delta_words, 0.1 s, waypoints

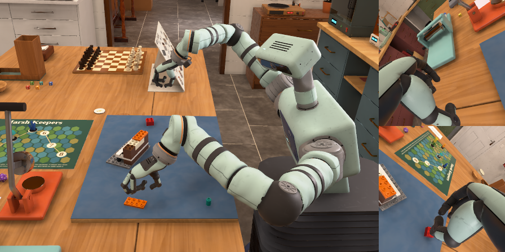R -78 536 1221, 0 100 0, -99 0 15, 0, tips 15 31 90, 15 48 92, 5 36 62. L -105 616 725, -6 100 2, 89 4 46, 28, tips 13 -11 91, 13 -66 91, 5 -36 62. Base. Camera 775, 2 50 87, 100 -3 0

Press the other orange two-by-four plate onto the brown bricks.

R down 1t500500500i500500500m500500501 L left 7 down 3 away 21 tipaway 1 ccw 9 tipleft 1 open 1t500500499i500499501m500500500 B499501500
